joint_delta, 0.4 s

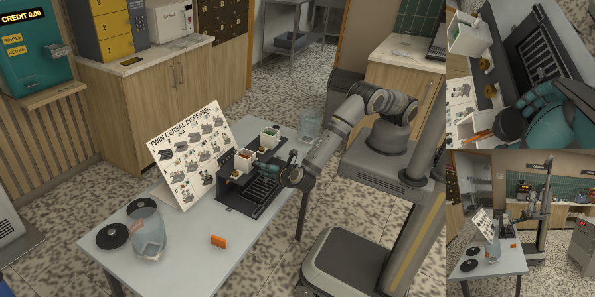R joints -70 58 1 80 -67 72 -89, 402 377 172, 100 3 -2, 0 -61 -79, 52, tips 14 7 104, 18 73 105, 3 70 105. Torso joints 569. Base. Camera -25 1184 887, 48 -66 -57, -81 -59 -1

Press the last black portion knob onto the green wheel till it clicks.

R486487506521506511514501t499500500i500500501m500502500 B500500500
